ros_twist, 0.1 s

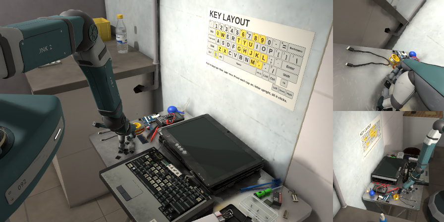R 176 586 -5, -9 5 -99, 36 93 1, 18, tips 17 22 106, 17 68 107, 6 43 74. Base. Camera 387 -313 695, -4 86 -51, 100 5 0

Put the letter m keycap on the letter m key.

twist: {linear: {x: -0.002, y: -0.001, z: 0.009}, angular: {x: 0.06, y: 0.19, z: -0.25}}
gripper: {position: 0.017}
thumb: {thumb_x: 0.000, thumb_y: 0.031, thumb_z: 0.003}
index: {index_x: 0.000, index_y: -0.042, index_z: 0.001}
middle: {middle_x: 0.000, middle_y: 0.000, middle_z: 0.000}
cmd_vel: {linear: {x: 0.000, y: 0.000}, angular: {z: 0.00}}
